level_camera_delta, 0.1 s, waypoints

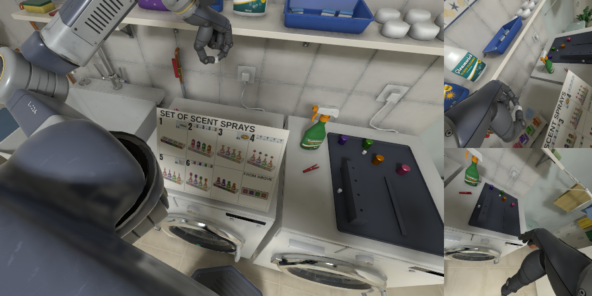R 461 422 -47, -1 100 0, 63 0 78, 96, tips 15 -12 123, 21 106 124, 4 106 125, -13 107 122, -28 104 102. L -17 249 468, 0 100 0, -76 0 -65, 2, tips 18 -34 106, 18 -57 108, 7 -45 62, -10 -43 56, -22 -41 51. Base. Head 39 52. Camera 675, 0 79 62, 100 0 0

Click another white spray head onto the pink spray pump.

R496498501500500499500t500500500 L495500501500499499498t501492497i502510494m500501501r500500500l501502502 B500500500 E499500
